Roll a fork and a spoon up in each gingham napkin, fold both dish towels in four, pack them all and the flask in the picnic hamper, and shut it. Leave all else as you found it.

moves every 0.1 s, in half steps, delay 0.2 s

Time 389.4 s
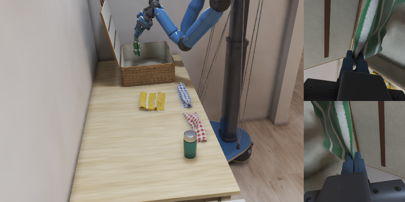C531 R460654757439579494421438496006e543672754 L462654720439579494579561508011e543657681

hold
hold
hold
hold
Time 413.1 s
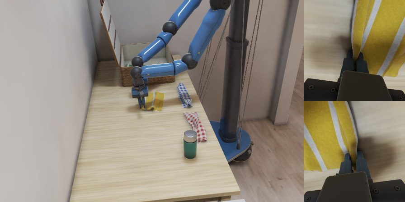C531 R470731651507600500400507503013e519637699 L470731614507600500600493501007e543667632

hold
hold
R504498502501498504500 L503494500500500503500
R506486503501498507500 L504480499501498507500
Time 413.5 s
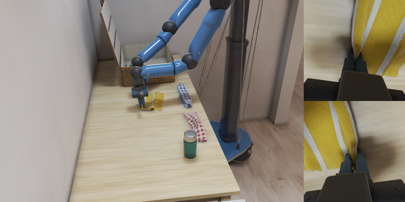C531 R470731651507600500400507503013e518637699 L470731614507600500600493501007e543667632

R507466502500498511500 L504464499500498511500
R507446502498498515500 L506444500499500517500
R510436502499498520500 L508434503498500521500
R510432502499498523500 L511432503498498524500
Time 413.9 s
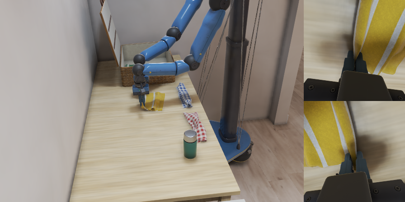C531 R470725651500600500400500502012e526648704 L471725614501600500600499502007e547669633

R510430502499498525500 L510432502498498524500
R511430503499500525500 L510430502498498524500
R508430503499500525500 L508430503499498525500
R506428503499498525500 L508430503499500525500
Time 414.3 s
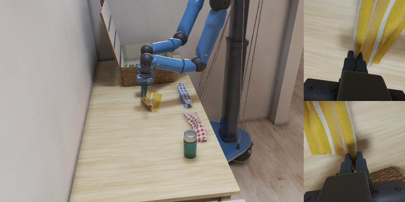C531 R472710651482598499402482500012e536659710 L473710614482598498598518503006e557673635

R504428502498498524500 L506430503498500524500
R500430503499498523500 L503432503498498521500
R497430506502498520500 L500432506499498520500
R495430510501498518500 L497432511501498518500
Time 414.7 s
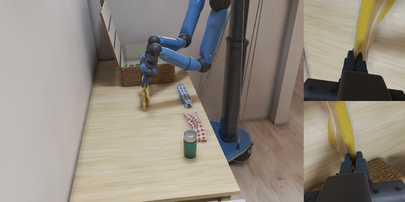C531 R473695652464593497407464500012e543663712 L475694615464593497593536503006e564675636

R494430514499498520500 L495430515501498518500
R494430520499498520500 L495430518499498520500
R493430522501498518500 L496430522498498518500
R493430525501498518500 L496430525498500518500
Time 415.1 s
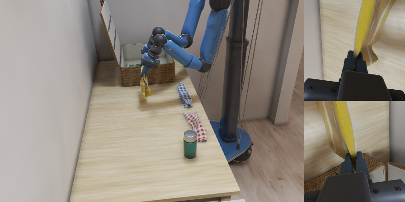C531 R472679654451587496413451498012e545664713 L474679618451587496587549505006e565675637

R490432525501498518500 L493432525501500518500
R490440525499500517500 L490438525499498517500
R492448521499500514500 L491448522499498514500
R495458518500498511500 L495460518500500511500
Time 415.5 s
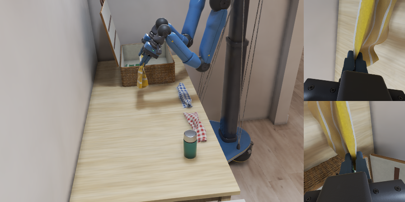C531 R471664660439579495421439497012e546665713 L473663623439579495579561505006e563675638

R495472513500500508500 L497472511500500508500
R498488507501500504500 L497486506
hold
hold
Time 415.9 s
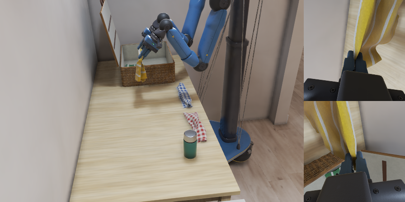C531 R469656663433574494426433497012e546665714 L472656627433574494574567505006e560674638

hold
hold
hold
hold
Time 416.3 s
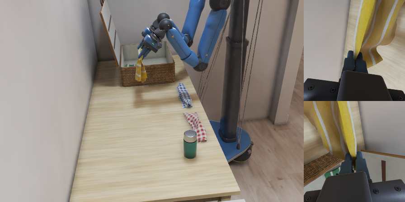C531 R469656663433574494426433496012e546665714 L471656627433574494574567505006e560674638

hold
hold
hold
hold
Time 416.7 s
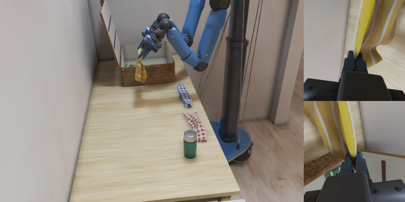C531 R469656663433574494426433496012e546665714 L471656627433574494574567505006e560674638

hold
hold
hold
hold
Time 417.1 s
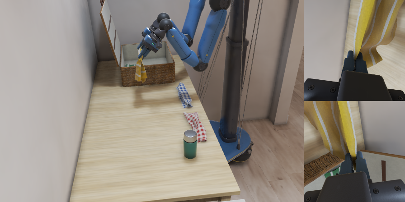C531 R469656663433574494426433496012e546665714 L471656627434574494574567505006e560674638

R497496514 L499496514
R494494532 L497494532501500501500
R492490548499500501500 L494490549
R492488559 L493490561500500503500
R492490565500502503500 L493490566
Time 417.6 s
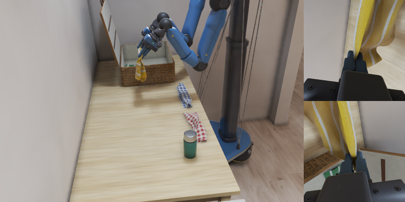C531 R469655666433574494426433496012e546666715 L471655630433574494574567506006e559674639

R492490565500502503495 L495490565500500503500
R493492563 L495492562501500504500
R495494562500500503500 L495494562
R496498564 L495496562501500501500
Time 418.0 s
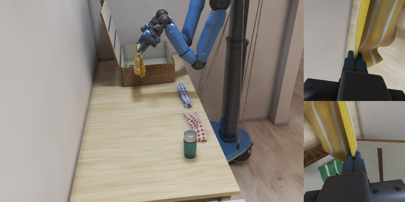C531 R467653680432573494427432497006e546668722 L470653644432573494573568505006e558674644

R495498565 L496498564
R494500568 L497498568
R494500571500502500490 L496500569
R496500572 L497500571
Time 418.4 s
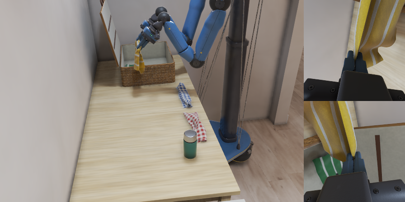C531 R466652694431572493428431497005e547671729 L468652658431572494572569506006e557673649

R498500572 L498500572
R500500574 L500500571
R500500574 L500500571
R501502572 L500500571
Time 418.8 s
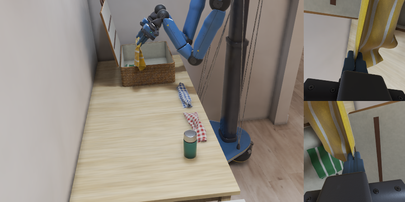C531 R465652710431572494428431498003e549673736 L468652674431572494572569506006e555672656

R500502571 L501500569
R501502569 L503500568
R504500567 L503502565
R507500564 L505502561
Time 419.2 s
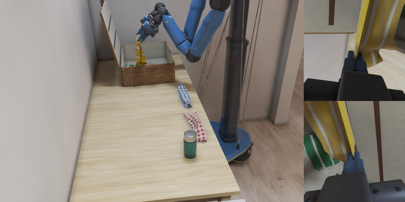C531 R465653726431572494428431498003e551674743 L468652689431572494572569506006e553669663

R507502561 L508502558
R508502556 L509502554
R509502551 L509502549
R512504546501500499500 L510504543501500499500
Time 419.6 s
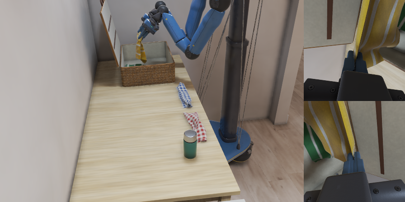C531 R466653740431572494428431498003e554675748 L469653704431572494572570506006e552667670

R514510542502500496500 L515508540502500496500
R520520539502500493500 L521520538502500493500
R527532538502500490500 L527534535500500492500
R531546537502500490500 L531548534500500489500
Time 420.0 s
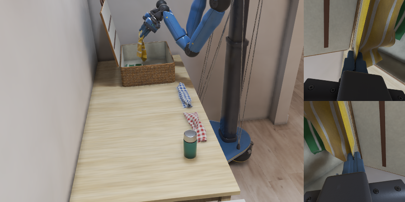C531 R469654750432573494427432497003e556676751 L471654714432573495573568507006e553665675

R533556535502502490500 L533556532500500489500
R533564532500502489500 L530564530500500489500
R529568528502500487500 L529570525500500489500
R519568521502500487500 L520570519502500487500
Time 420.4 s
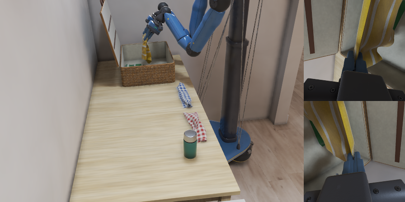C531 R475664758437578494422437497003e565677752 L478664722437578495577563507006e556666677

R512566513502500487500 L512566513502500487500
R505566509502500487500 L505568506502500485500
R500566506502500485500 L500570503502500485500
R494562503502500485500 L493564501502500485500
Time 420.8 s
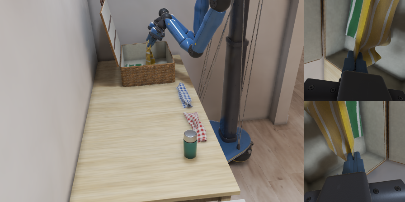C531 R480679763445583495417445496003e574678750 L482678727444583495582556507006e559668675

R486556502502500487500 L486558499502500485500
R473550500500502489500 L472552496502500487500
R459544497500502489500 L458546495502500490500
R449542495502500490500 L449544492500500489500
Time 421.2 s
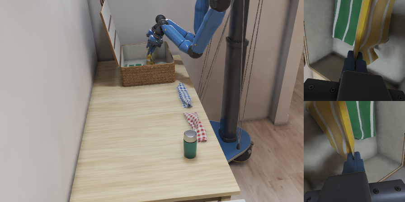C531 R478693764454589496411454495003e574678750 L481693728454589496588546508006e557668674

R448540494502500490500 L445542491502500487500
R449540495502500490500 L447542492503500489500
R452538495502500490500 L449540492502500490500
R452538495500500492500 L451538494502500490500
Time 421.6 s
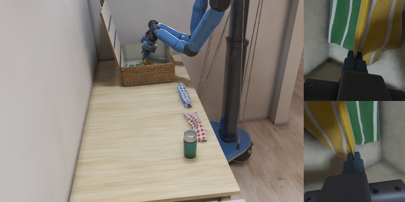C531 R468703763462592497408462496003e564677752 L471703727462592496592539508006e550664675

R452536495500500492500 L451536494502500490500
R451534497500500492500 L449536492502500490500
R451532497500500492500 L447534492500502492500
R452528495502500493500 L448528494502500493500
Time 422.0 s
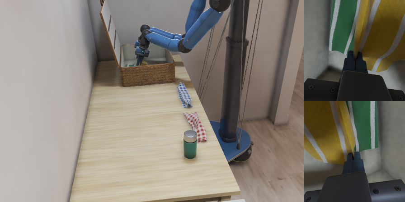C531 R457712762469595497405469495003e552675753 L460711726469595497595531509006e541658678

R456524497500500494500 L454524494503500494500
R465518497502500496500 L463518493502500496500
R476510498500500497500 L472510493500500497500
R487504498 L485504495
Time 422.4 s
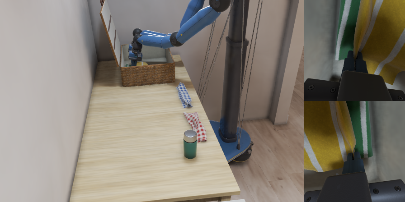C531 R446719761475597498403475495003e540671754 L449718725474597498596526508006e529647681

L496500498
hold
hold
hold
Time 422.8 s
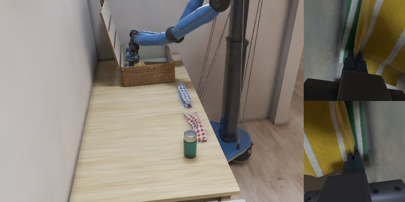C531 R443720761476597498403476495003e536669754 L445720725476597498597524508006e524641683

hold
R510488502501500501500 L508488500
R520474504501500504500 L517476501500500503500
R530462503500500506500 L528464501498500507500
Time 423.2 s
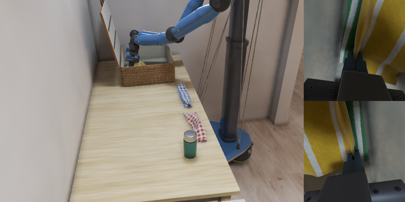C531 R443719761475597498403475495003e537669754 L446719725475597498597525508006e525642683

R535454503500500508500 L534454501500500508500
R535450503500500508500 L535450500500500508500
R534448504500500508500 L534450501498498510500
R532448506500500511500 L534450504498498510500
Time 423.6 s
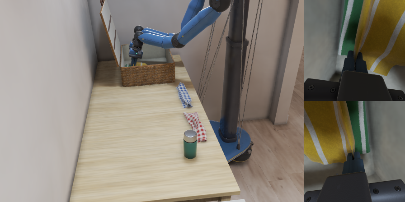C531 R449711761470595498405470495003e543672753 L452711725471596498595530508006e532651680

R534448504500500511500 L534450504498500510500
R534446504498500510500 L532448503497500511500
R531446504498500510500 L530444503498500513500
R524444502500500511500 L525444501500500511500
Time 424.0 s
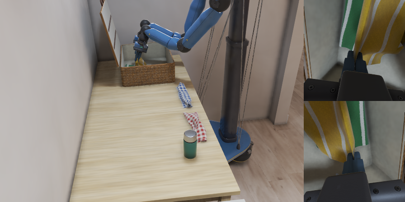C531 R457700762462593497407462495003e552675753 L459700726463593497592537508006e541658678

R520444501500500511500 L520444498500500511500
R513442499498500513500 L513442499498500513500
R507442496498500515500 L507442496498500515500
R506440495499500517500 L507442493498500515500
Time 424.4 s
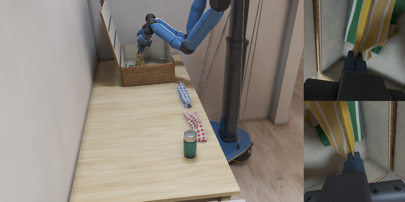C531 R462687762455589497411454495003e556676753 L464687726454589497588546508006e546662677

R505438493499500517500 L506440492498500515500
R506438492498500518500 L506438492496500517500
R505438490498500518500 L505438490498500518500
R505438490498500515500 L506438489499498517500
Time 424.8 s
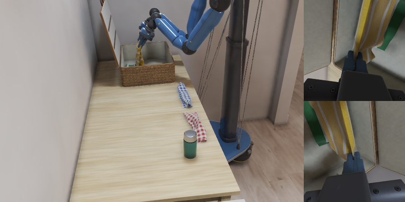C531 R463674761444582496418443496003e558676753 L466674725444583495582556507006e549663678

R503438489498498515500 L505438487498498515500
R503436489499498517500 L502436487496500517500
R502436487499500517500 L502436487499500517500
R502438487498500515500 L503438486498500515500
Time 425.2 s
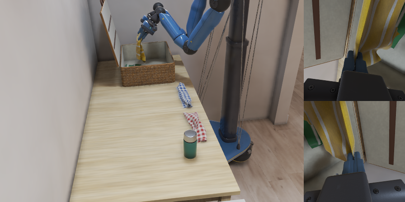C531 R465660759434575494426433496003e557676753 L467660722434575494574567507006e550663678

R502444487498500513500 L502444487498500513500
R502456490500500511500 L500456489500500511500
R500468494500500508500 L500468492500500508500
R500482497 L500482497
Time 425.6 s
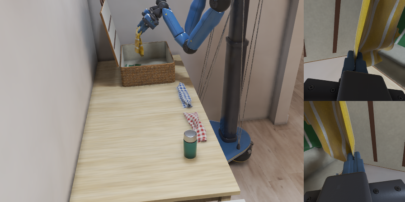C531 R465646756425566494434425497003e552675753 L467646719425566494566575506006e550662680

L499492499500498503500
hold
hold
hold
